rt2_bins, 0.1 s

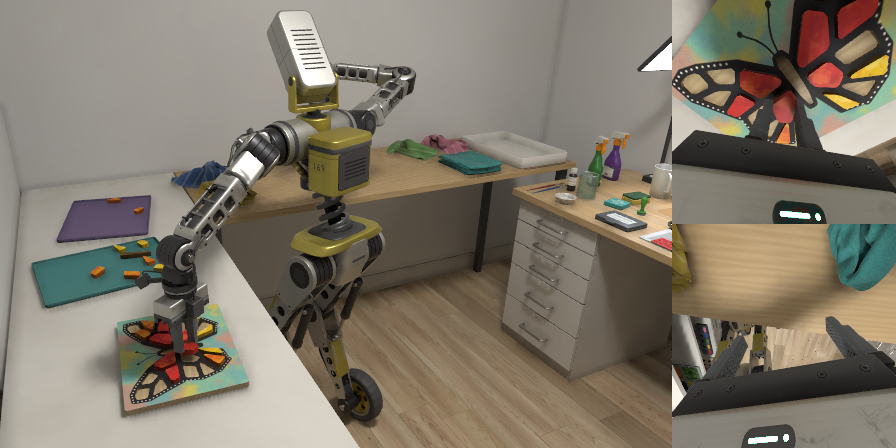R 320 -337 257, 0 0 -100, 0 -100 0, 110. L -225 654 52, 1 0 -100, 25 -97 0, 30. Base. Camera -1119 1179 750, 62 -68 -39, -74 -67 1

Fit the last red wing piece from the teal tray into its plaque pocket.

0 128 128 128 128 128 128 0 128 128 128 129 128 127 196 128 128 128
